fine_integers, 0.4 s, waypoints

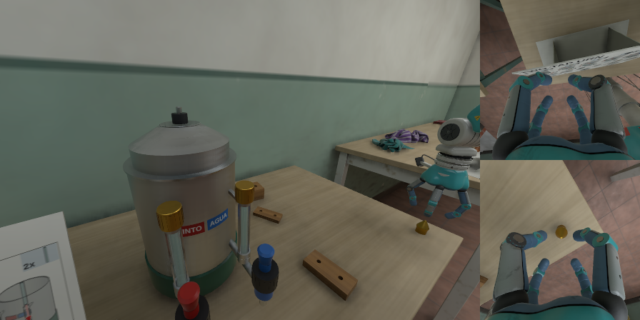R 248 -725 86, 0 1 -100, -99 -12 -1, 56, tips 0 -35 123, 35 0 123, 0 35 123, -35 0 123. L 357 354 330, 0 -1 -100, 60 -80 0, 38, tips 0 26 123, 25 0 123, 0 -26 123, -25 0 123. Base. Camera 156 -48 391, 80 -48 -35, -51 -86 0
24834,-72464,8625,-23435,20720,91,5614,0,-3473,12324,3483,0,12303,0,3481,12311,-3480,0,12295,35673,35437,32970,29717,9988,-100,3843,0,2583,12295,2531,0,12301,0,-2600,12298,-2534,0,12285,0,0,0

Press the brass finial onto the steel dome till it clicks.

24803,-72532,8269,-23444,20744,48,5644,0,-3519,12311,3493,0,12297,0,3489,12305,-3491,0,12289,35775,35466,33010,29783,9781,-73,3856,0,2494,12320,2483,0,12324,0,-2554,12320,-2605,0,12283,11,8,-15
